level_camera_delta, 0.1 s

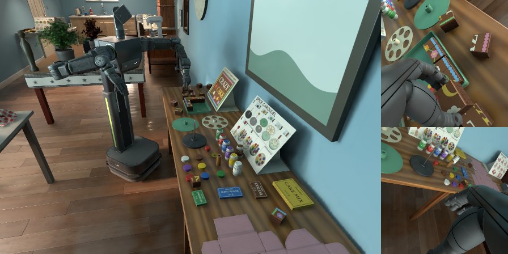R -414 517 1227, 0 100 0, 87 0 -50, 81, tips 13 -10 103, 18 89 104, 3 90 105, -11 90 102, -24 88 86. L -38 679 1751, -7 97 24, -22 -25 94, 40, tips 13 -13 105, 20 -65 105, 5 -66 105, -8 -34 48, -18 -34 44. Base. Camera 806, 1 53 85, 100 -2 0

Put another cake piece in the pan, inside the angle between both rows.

R500500500t500500500 L518501475500459500486t501493499i499504499m500504499r500500501l501501501 B500500500
